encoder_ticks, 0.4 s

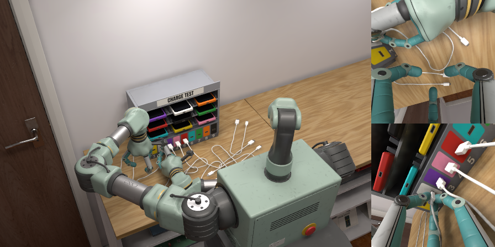R joints 37 -8 -71 74 -23 -88 -71, 609 108 49, 99 -6 -13, -13 0 -99, 2, tips 0 -12 145, 4 6 144, -6 6 144. L joints 85 39 -89 92 119 -107 95, 535 222 89, 0 0 -100, -99 -13 0, 48, tips 0 32 133, 28 -16 132, -27 -16 133. Torso joints 392. Base. Camera -544 495 1253, 69 -30 -66, -42 -91 -3
2468,1952,1242,2885,1781,1041,1246,2,0,-12,145,4,6,144,-6,6,144,3012,2495,1037,3100,3407,834,3127,48,0,32,133,28,-16,132,-27,-16,133,392,0,0,2048

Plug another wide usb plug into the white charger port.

2502,1945,1245,2821,1784,1087,1258,45,0,21,119,-31,-18,103,31,-18,103,3009,2489,1039,3083,3407,834,3117,48,0,32,133,28,-16,133,-27,-16,132,392,0,0,2048
